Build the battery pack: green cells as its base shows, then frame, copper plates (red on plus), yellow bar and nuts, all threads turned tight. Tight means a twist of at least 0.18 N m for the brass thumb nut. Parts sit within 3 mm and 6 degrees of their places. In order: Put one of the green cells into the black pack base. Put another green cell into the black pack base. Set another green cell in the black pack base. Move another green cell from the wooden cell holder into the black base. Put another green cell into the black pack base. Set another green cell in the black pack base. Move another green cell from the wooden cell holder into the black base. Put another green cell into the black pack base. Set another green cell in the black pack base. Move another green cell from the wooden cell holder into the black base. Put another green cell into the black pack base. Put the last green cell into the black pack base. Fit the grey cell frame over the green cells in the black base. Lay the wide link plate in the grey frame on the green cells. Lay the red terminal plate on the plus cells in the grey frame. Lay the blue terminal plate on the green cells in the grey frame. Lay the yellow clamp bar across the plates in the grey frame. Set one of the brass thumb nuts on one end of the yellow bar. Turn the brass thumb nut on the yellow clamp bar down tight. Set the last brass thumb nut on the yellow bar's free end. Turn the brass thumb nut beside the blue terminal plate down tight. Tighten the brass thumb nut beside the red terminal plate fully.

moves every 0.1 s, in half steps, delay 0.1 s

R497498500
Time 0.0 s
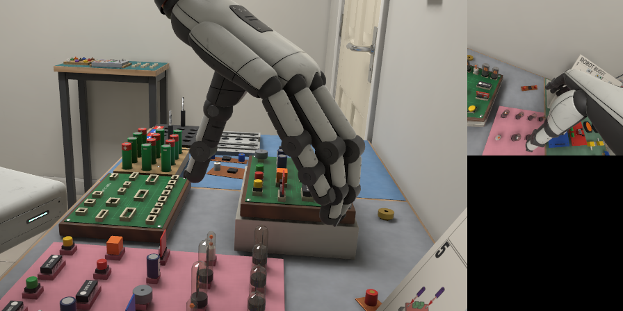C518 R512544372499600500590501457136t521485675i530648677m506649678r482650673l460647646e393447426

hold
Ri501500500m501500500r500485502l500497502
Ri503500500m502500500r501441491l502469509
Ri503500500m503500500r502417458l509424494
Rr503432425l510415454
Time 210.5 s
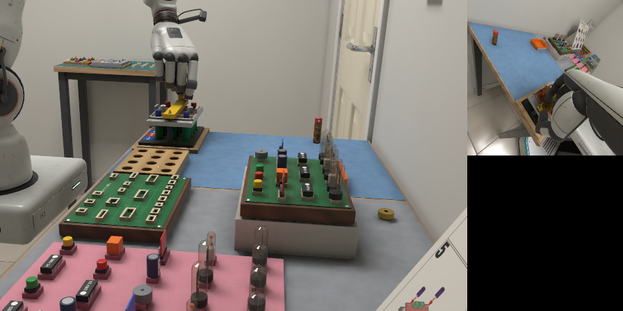C518 R472561560499600500546501411013t524542654i524591657m509561605r486558591l470554582e404462506

R500496497503392497500r500499502
R499496499503394497500t500501500l500501502
R499496499501398499500
R499496499503412497500t500505500i501494500
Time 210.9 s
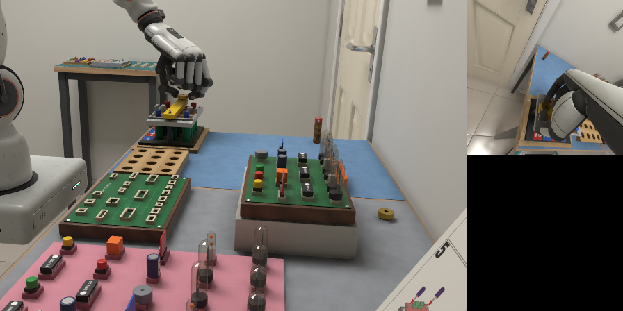C518 R473561560499600499598501481012t524543654i524591657m509561605r486557594l469556585e388456482

R500496497503434497500l501500500
Ri501494499
R500498497504512499500t500499499i500498498
R499498499503552500500t501503498i501495497m500500497r500500497l500500498
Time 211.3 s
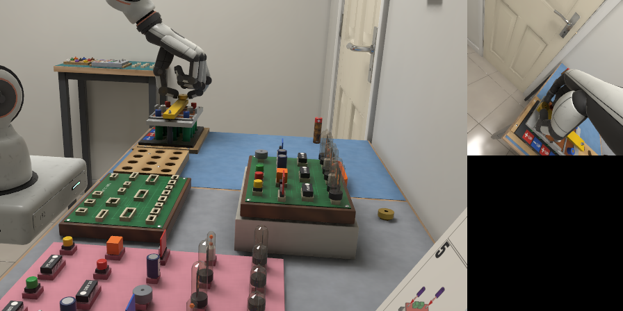C518 R473561560499600500600501505008t524545655i525587657m509561605r486557594l470556585e384456476

R497498500500582500500t501506497i501492496m500499495r500500496l501500496
R497500500500596500500t501507497i501492496r500500496
R499500501499604499500t501508497i502491496m500500495r500500496l501501496
R500500500497608500500m500500495r500500496l501501496
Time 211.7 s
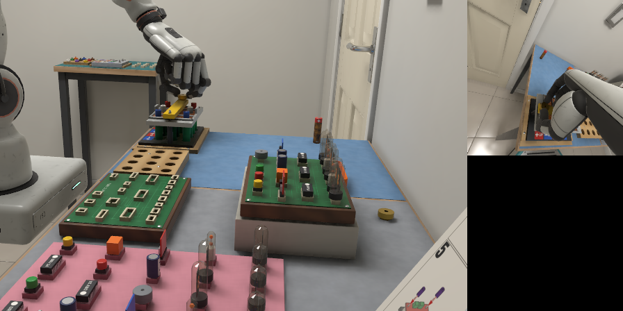C518 R472560560500600501586500450006t524546654i525586656m509561600r486557590l470556581e391456486

R499500501499610501500m500500496r500501496
R500500500500608503500m500500496r500501496l500501497
R500500500500610503500i501491496m500500496r500501496l500501497
R501502501500612503500
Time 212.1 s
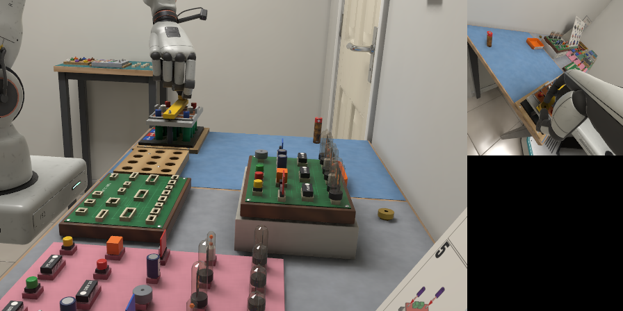C518 R472560560501600501522500403006t524546654i526586656m509561594r486558584l470557576e404462506

R501502501500612503500t501508497m500501497r499501497l500501497
R503502500500612503500
R501502499501612504500m500502498r499502498
R501502499503608503500
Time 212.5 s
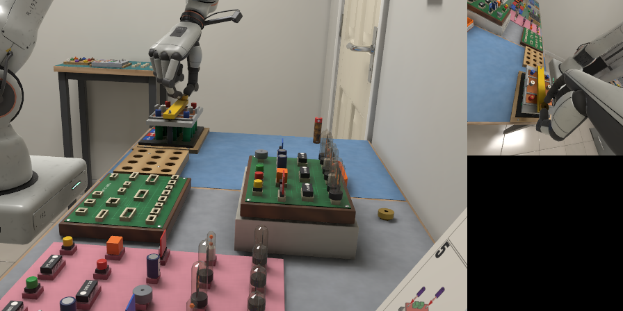C518 R472560561501600499441500419006t524546654i525586657m509562591r486559581l469559573e418470516

R503502497503602500500
R503502497503592500500t501504499i501495498
R503500497504570501500t500501500i500499500m500499500r500499500
R503500497504546501500t500499500i500501500
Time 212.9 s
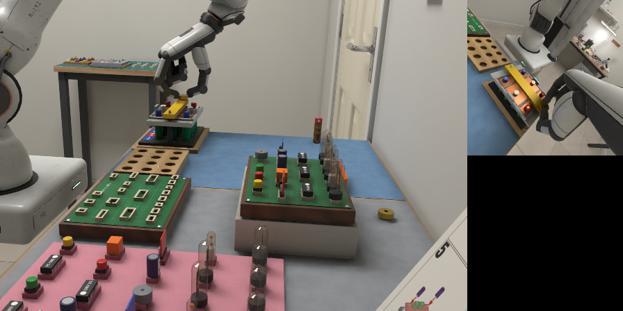C518 R472560561501600498403500477007t524546654i525586657m509563590r486560580l469559573e425472511

R500500497504522501500t500498500i500502500
Rt501497500i500502500
Ri500502500
Rt501498500
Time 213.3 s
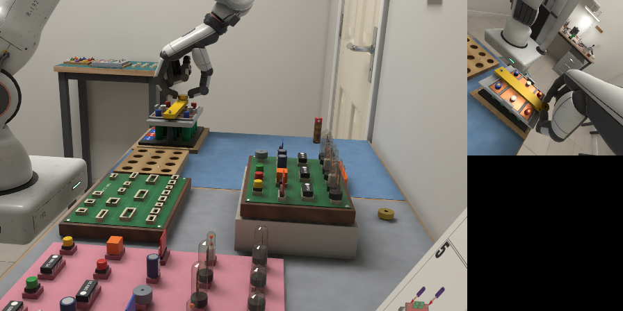C518 R472561561500600500400500492010t524544654i525589657m509562590r486559580l469559573e426471508

R500486497t500496500i499504499m500500504r500499503l500499502
R501460496t499495501i499506500m500499509r500497504l501496504
R508432486500492500500m500498510r501499508l500498507
R519418469500478500500m500500509l500499505
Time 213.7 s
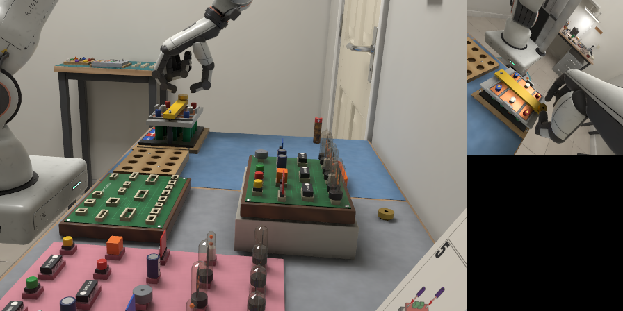C518 R473555561500600500400500491017t524539654i524594656m509561597r486556584l469556576e425470508

R536428449499468499500t500499500m500501506r500500504l501500503
R553452429497464500500m500501504r499500503l501500502
R562478416496462501500r499500503l501500502
R567496411496462501500r500500503l500500503
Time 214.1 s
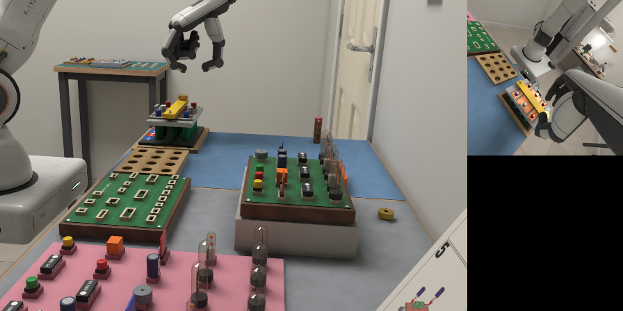C518 R482541548500600502405501468019t524538654i524595657m509562604r486557590l470556581e425469505

R568502410496464499500r500500503
R565502410496464499500l500500502
R567500409496462499500
R567500409496462499500l501500501
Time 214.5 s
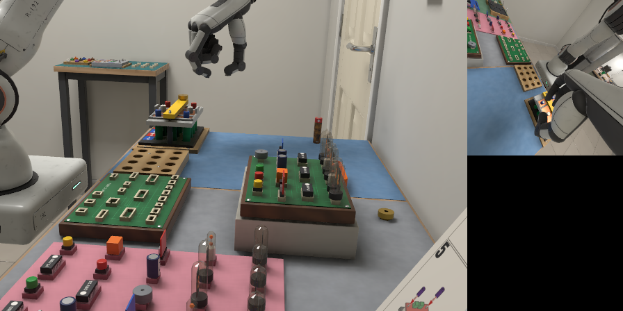C518 R497541529500600501418501443019t524538654i524595657m509561605r486557593l469556584e430471503

R567500409496462499500
R568498407499462499500
R568498410499462499500
R567498411497464497500
